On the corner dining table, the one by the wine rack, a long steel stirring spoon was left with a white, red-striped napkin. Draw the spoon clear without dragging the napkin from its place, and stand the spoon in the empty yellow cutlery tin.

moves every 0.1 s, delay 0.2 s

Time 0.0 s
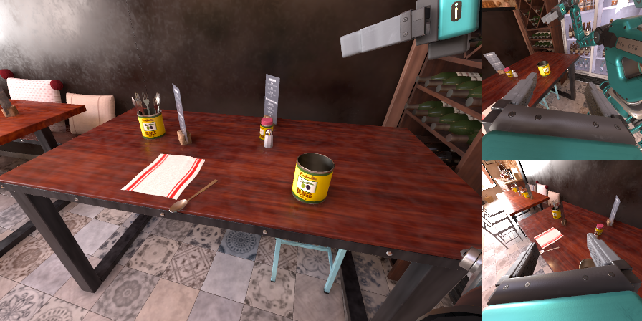C532 R544508350436534569573497569094e605558301 L433530285592519535528532409094e387575216

hold
Re497502504
Re493504508
Re490505511
Re489505512
Re488505513
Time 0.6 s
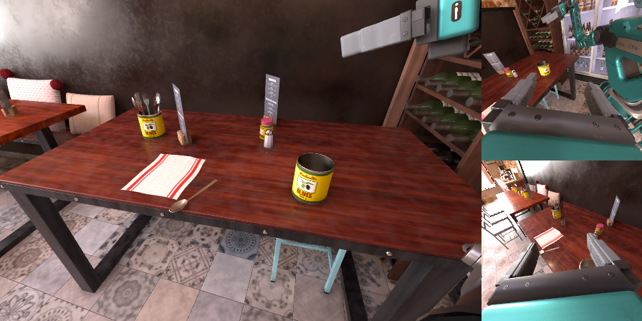C532 R544508350436533569573497569094e602560304 L433531285592519535528532409094e387575216

Re488504513
Re486504514
Re485504514
Re484503514
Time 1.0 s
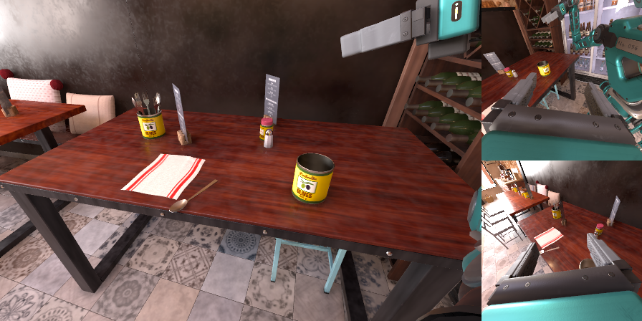C532 R544508350436533569573497568094e598561308 L433530285592519535528532409094e387575216

Re483503515
R500500500500500500462e482502515
R496502502500501500500e489502508
R491506506499503500500e501503498
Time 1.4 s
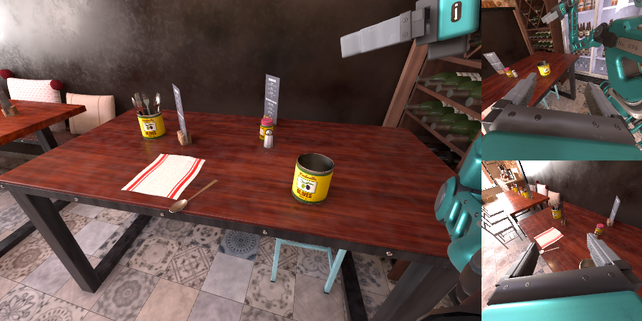C532 R544508350436533569573497569093e588563316 L433530285592519535528532409094e387575216

R484513511498506500500e512504488
R475520517498509500500e514503485
R468525521497511500500e509500491
R465526522497512500500e506494498
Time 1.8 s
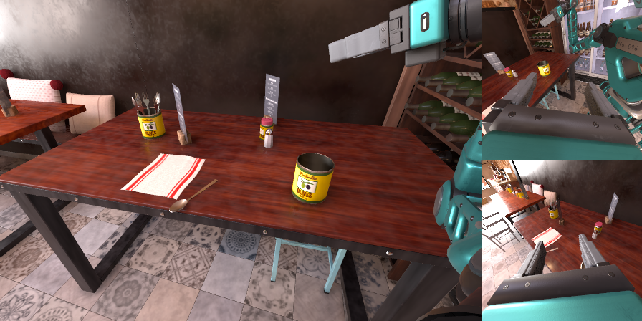C532 R537514355443535574579498562057e592564312 L433530285592519535528532409094e387575216

R466526522497512500500e502489504
R469524520497512500500e501483508
R470523519497511500500e496482512
R470523519497511500500e478496521
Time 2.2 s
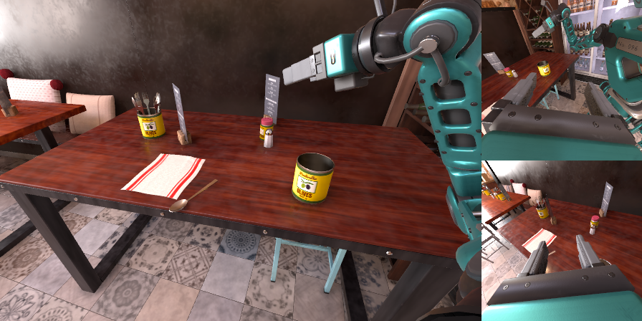C532 R522525364457540581589501546056e593559314 L433530285592519535528532409094e387575216

R469524520497511500500e463507526
R467526519497511500500e460509524
R467528517497512500500e462506520
R467532511497513500500e466500517
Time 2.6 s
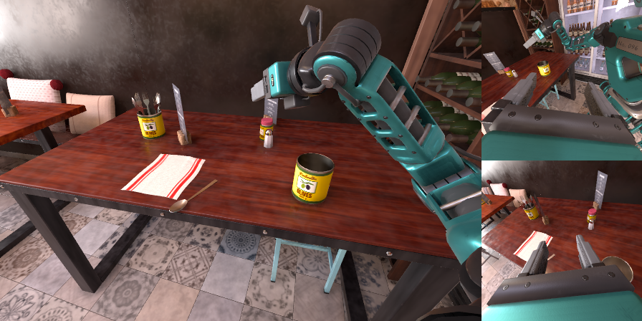C532 R508536373472544585595502530056e580559323 L433530285592519535528532409094e387575216

R468536504497513500500e470497514
R470539500497513500500e470498512
R470541498497512500500e469495511
R470541497497512500500e469489512
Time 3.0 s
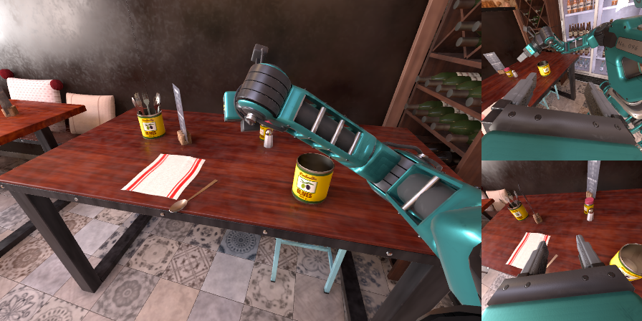C532 R494552376490548587599503510056e565559330 L433530285592519535528532409094e387575216

R471541496496512500500e465488511
R471541496496512500500e462491508
R471541495496513500500e456495504
R471541495496513500500e454496501
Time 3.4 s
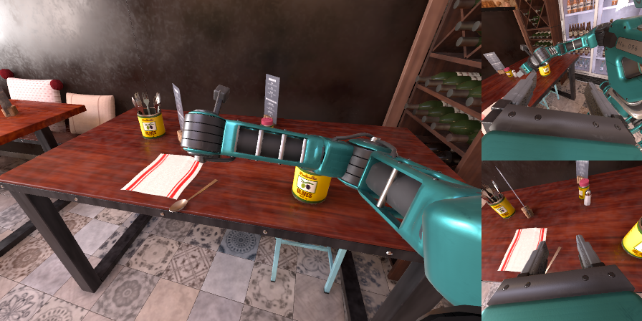C532 R481570374506552585600503491056e549555334 L433530285592519535528532409094e387575216

R470541496496512500500e453495498
R472539496496511500500e456492496
R473537495497510500500e458492493
R476533496497508500500e460496490
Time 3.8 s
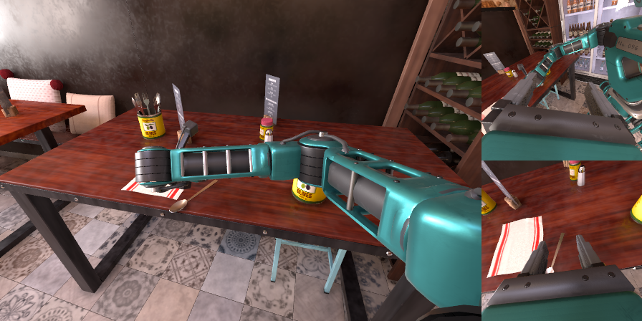C532 R468589372523557579596501471056e529553334 L433531285592519535528532409094e387575216

R478530497498506500500e466498488
R480528497498505501500e468499487
R482524498498504501500e471500486
R487518498499503500500e477499488
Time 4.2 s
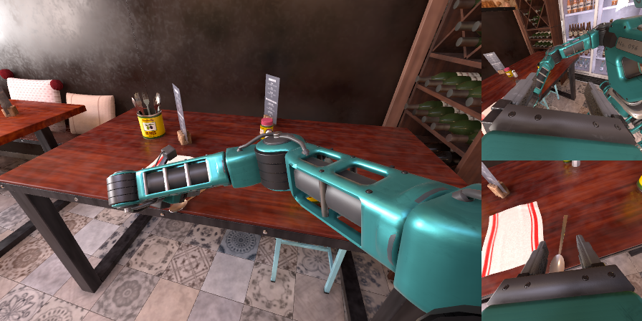C532 R458603371532559574592500461056e512551328 L433530285592519535528532409094e387575216

R492512498499502500500e485501491
R496506499e494501496
hold
R500500500
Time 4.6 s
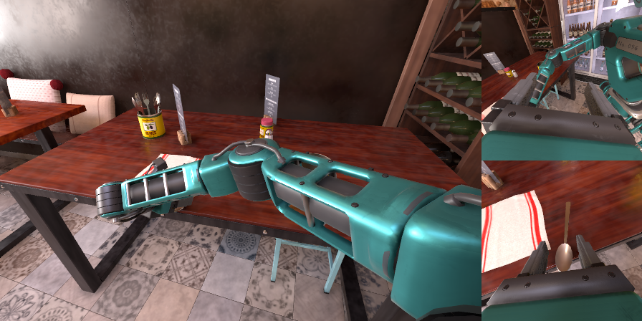C532 R454608370534560572590500457056e505552324 L433531285592519535528532409094e387575216

hold
hold
R500502500
R499504499
R499505498500499500500
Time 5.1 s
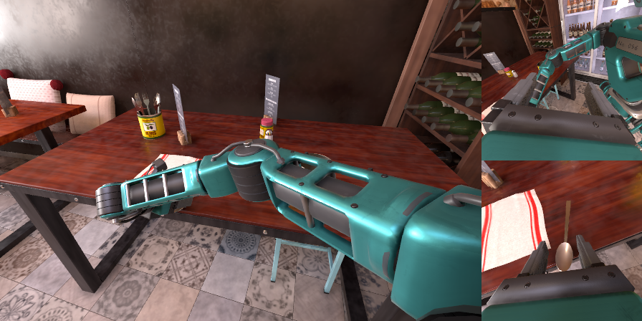C532 R454609370534560572590500457056e504552324 L433531285592519535528532409094e387575216

R499505498
R500505499
R499506498500499500500
R499506499
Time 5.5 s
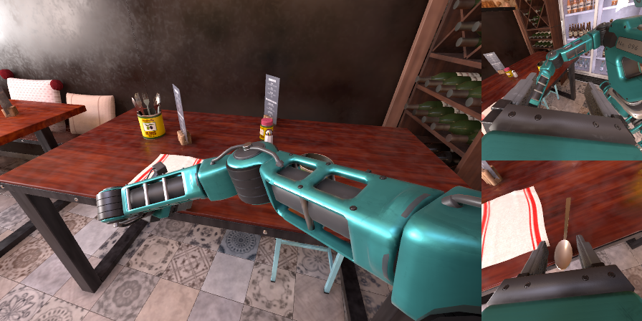C532 R453611369533560572591500458056e504553323 L433531285592519535528532409094e387575216

R500505499
R501506499
R500500500
hold
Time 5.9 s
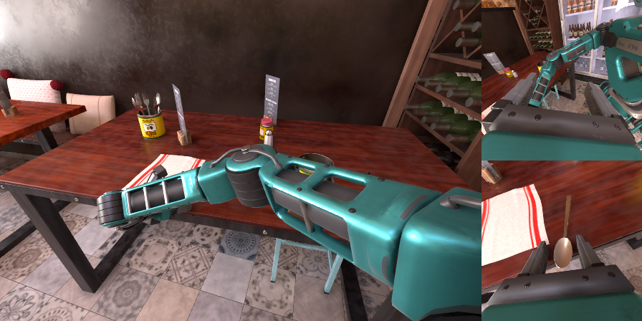C532 R453612369533560573591500459056e504554323 L433531285592519535528532409094e387575216

hold
hold
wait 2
R501500498500500500460
R501500497500500500460
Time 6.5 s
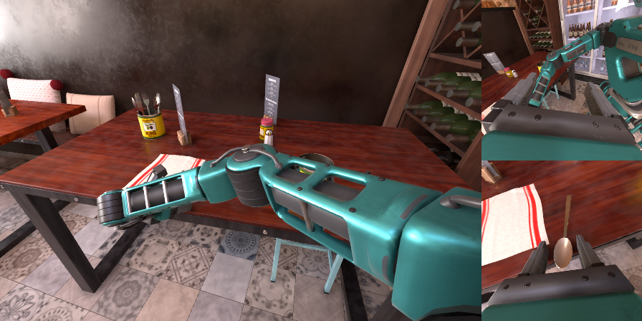C532 R453612369533560573591500459056e504554323 L433531285592519535528532409094e387575216

R500500499500500500460e500497500
R500500500e499497500
Re500499500
R500500500500500500460
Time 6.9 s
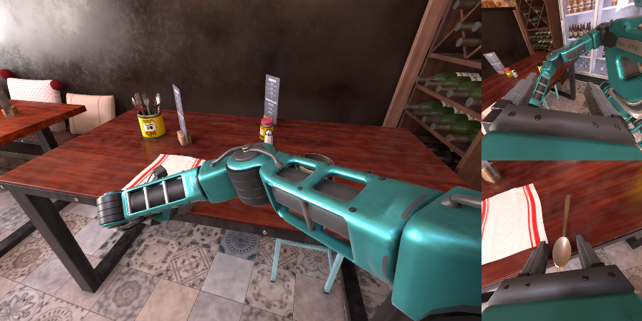C532 R453613369533560573591500459053e504553323 L433531285592519535528532409094e387575216

R500500500500500500460
R500500500500500500465
hold
hold
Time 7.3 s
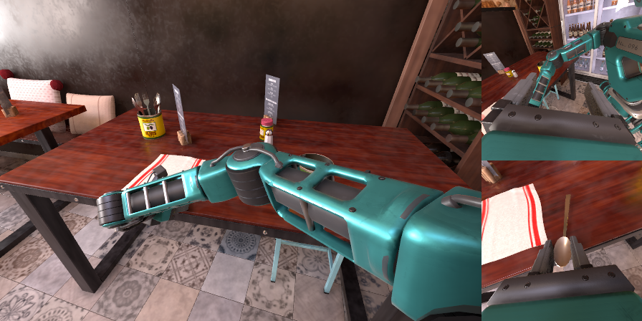C532 R453612369533560573591500459034e504553323 L433531285592519535528532409094e387575216

R500495500
R500487500
R501476500500499499500
R503466500498497496500
R505458500496492491500
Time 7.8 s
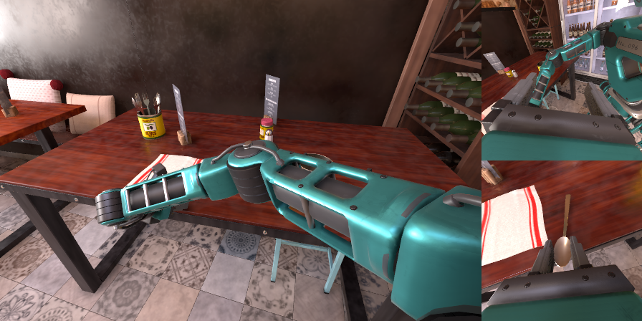C532 R453608368533560573591500459034e505550325 L433531285592519535528532409094e387575216

R508453501493488486500
R512451501491484481500
R514450501490481478500
R517451501489480477500e519456506
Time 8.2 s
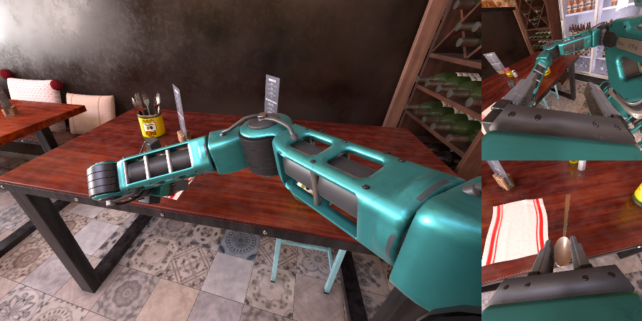C532 R456592369532561573595486471034e510541329 L433531285592519535528532409094e387575216

R522454500489480477500e523454504
R526456500489480477500e527454501
R530458500489479476500e530455498
R533462499489479476500e534464497
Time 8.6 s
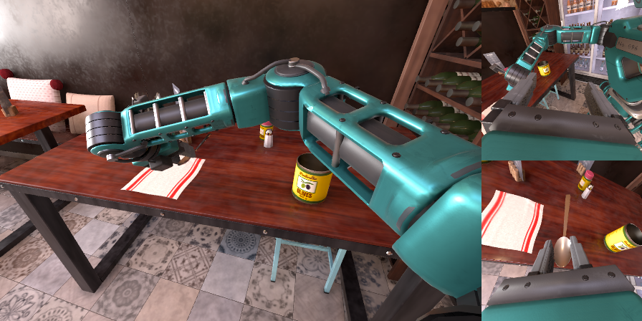C532 R465568369530562573585448509034e522517332 L433530285592519535528532409094e387575216

R535466499489480477500
R540474500490480477500
R545482500490479477500
R549489499490479477500
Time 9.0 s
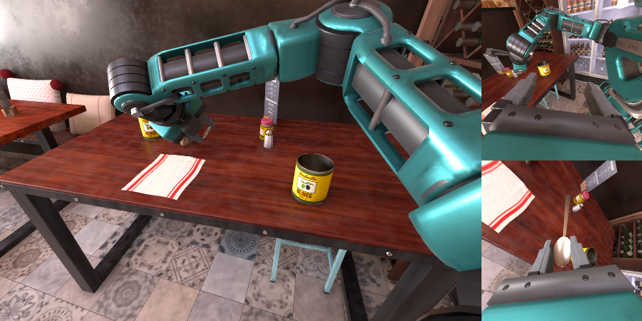C532 R480551368529563572553427542034e539504331 L433531285592519535528532409094e387575216

R551493499490480477500
R552494499490480477500
R553494499490479478500
R553495499491479478500
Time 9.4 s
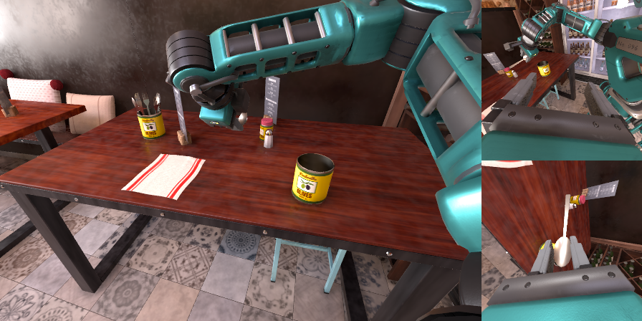C532 R502547368527564572508424564034e563503328 L433531285592519535528532409094e387575216

R552497499491480477500
R552498499491480477500
R553498499491480478500
R553499498491479478500
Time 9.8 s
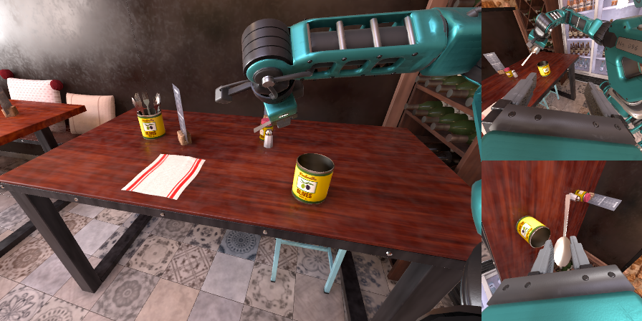C532 R523545368526565572468436569034e582508322 L433531285592519535528532409094e387575216

R551501498492479478500
R549500499492481479500
R546499499493483481500
R535499500494486485500
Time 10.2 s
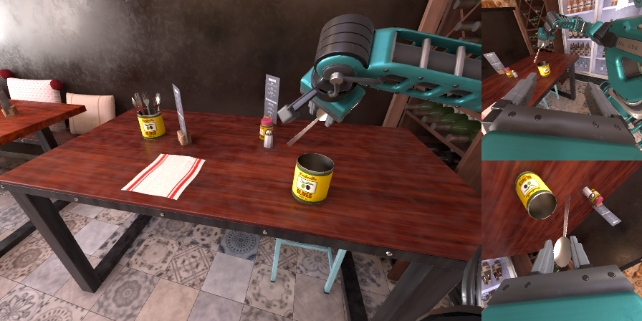C532 R549545367524566572425465557034e605532307 L433531285592519535528532409094e387575216

R523500500496491490500
R511500500498496495500
hold
hold
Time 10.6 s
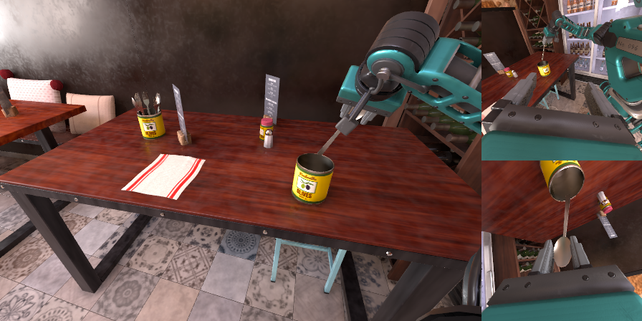C532 R562545367524566571412484544034e608542301 L433531285592519535528532409094e387575216

hold
hold
R499504500501500500508
R499509501
R498516502
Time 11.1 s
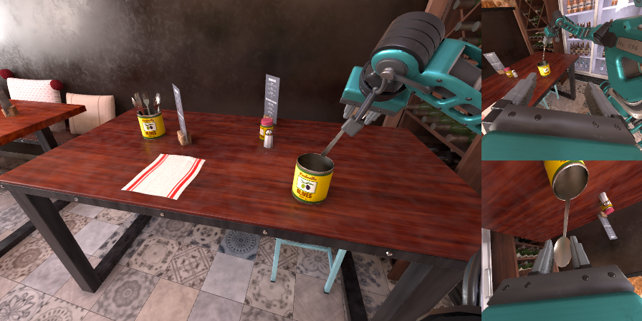C532 R562545367524566571411485544034e609542300 L433531285592519535528532409094e387575216

R496522504500500500500
R495527506
R495529506e501497497
R496530503e503496495
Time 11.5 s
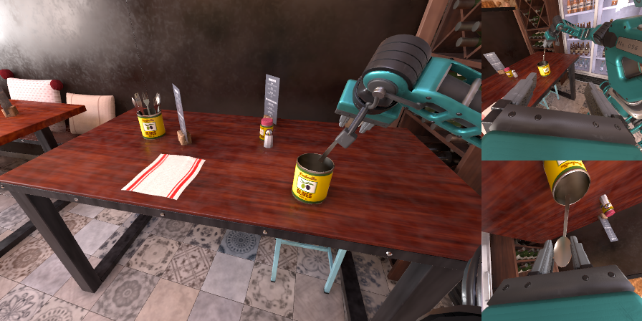C532 R562551368524566571411485544034e609543299 L433531285592519535528532409094e387575216

R496530501e502497496
R497528500500500500500e502498497
R498526499e501497498
R499523499e500497499
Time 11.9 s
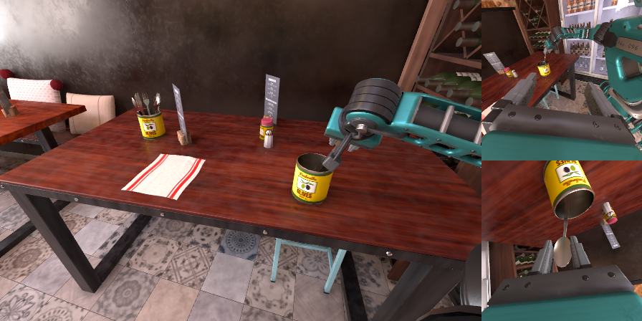C532 R559566370524566571411486544034e611542297 L433531285592519535528532409094e387575216

R499518499e501497499
R500514499
R500512500
R500509500
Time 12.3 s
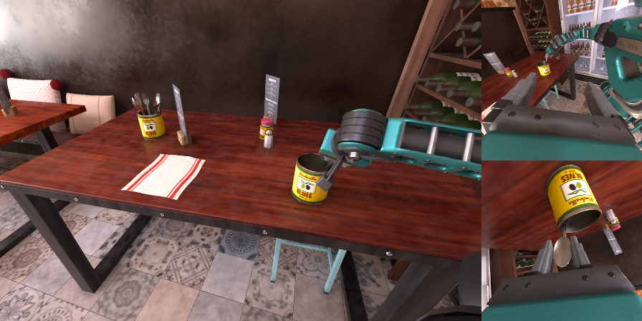C532 R559576369524566571411486544034e611541297 L433531285592519535528532409094e387575216

R500505500
hold
R501502499
hold
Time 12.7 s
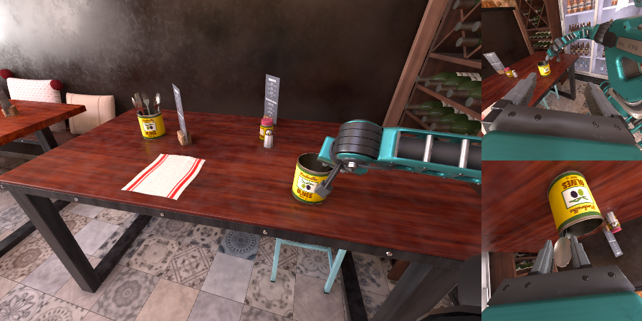C532 R559579370524566571411485544034e611541297 L433531285592519535528532409094e387575216

hold
R501501500499500500527
hold
hold
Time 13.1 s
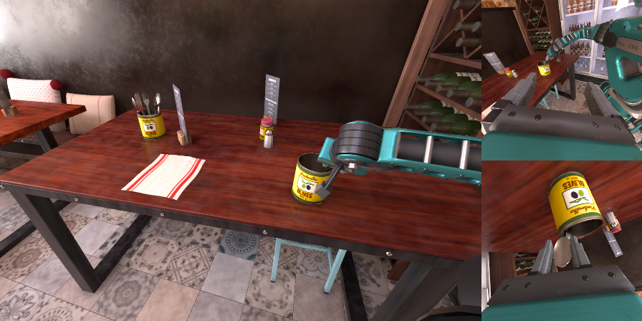C532 R559579369524566571411485544034e611541296 L433531285592519535528532409094e387575216

hold
hold
hold
R499499500
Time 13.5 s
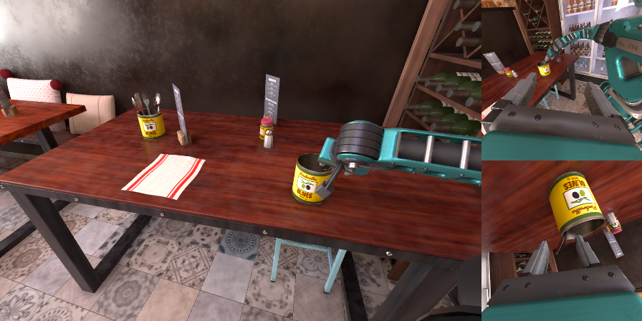C532 R559579369524566571411486544061e611541296 L433531285592519535528532409094e387575216

R498495497
R497490492
R496481486
R494472483
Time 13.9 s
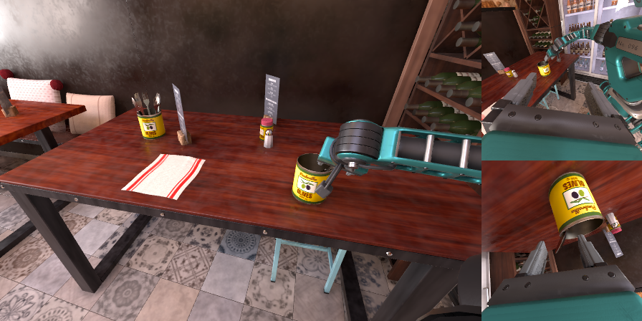C532 R559578369524566571411486544061e611541296 L433531285592519535528532409094e387575216

R493465483
R494463486
R496469490
R498479495
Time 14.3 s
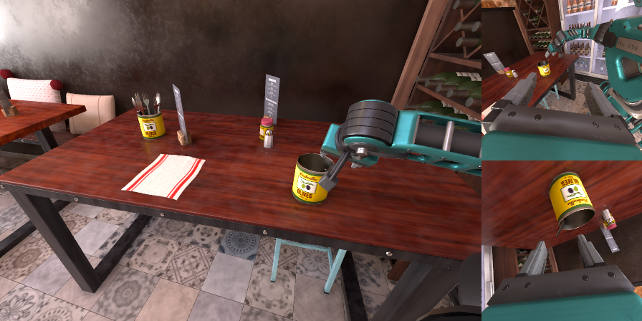C532 R556567362524566571411485544061e611541296 L433531285592519535528532409094e387575216

R499490498
hold
R500499500
hold
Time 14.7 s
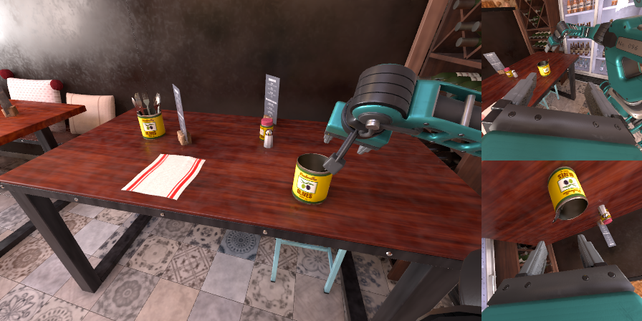C532 R555557359524566571411486544061e610539299 L433531285592519535528532409094e387575216

hold
hold
hold
hold
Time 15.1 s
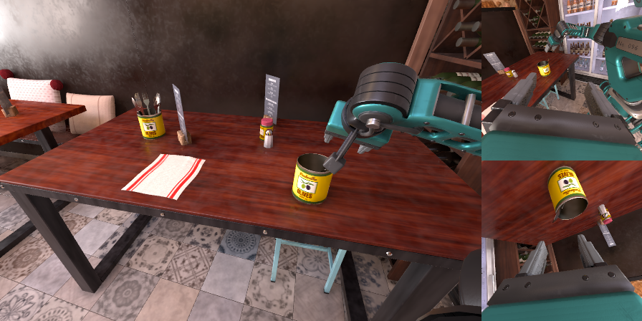C532 R555557359524566571411486544061e610539299 L433531285592519535528532409094e387575216

hold
hold
hold
hold
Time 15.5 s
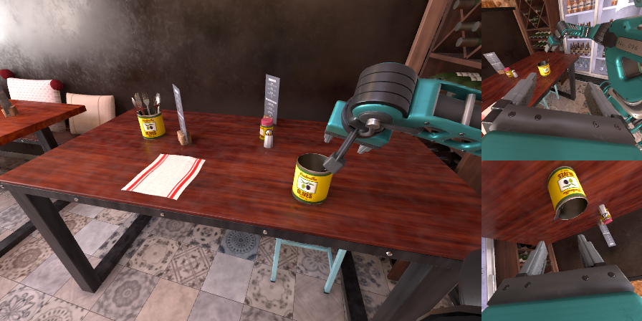C532 R555557359524566571411486544061e610539299 L433531285592519535528532409094e387575216

done
